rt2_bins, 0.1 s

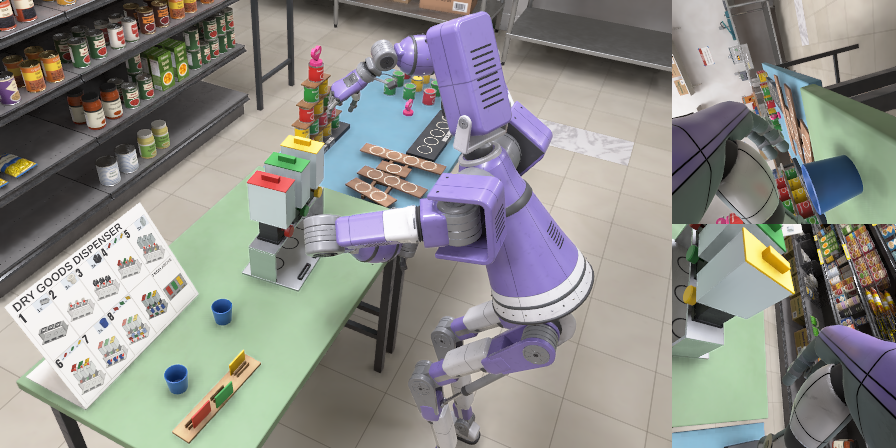R 587 -241 310, 31 -22 -92, 57 82 0, 38, tips 15 10 125, 15 83 126, 6 44 74, -10 40 66. L 356 -87 75, 87 -30 -40, 32 95 -1, 75, tips 15 -2 125, 24 -92 125, 6 -92 125, -10 -40 66. Base. Camera -162 1286 1248, 34 -70 -63, -89 -46 3

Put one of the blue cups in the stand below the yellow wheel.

0 128 128 128 128 128 128 153 128 128 128 128 128 128 128 128 128 128 128 128 131 127 124 128 128 128 71 128 127 128 128 130 128 128 130 128 128 128 128 128 128 128
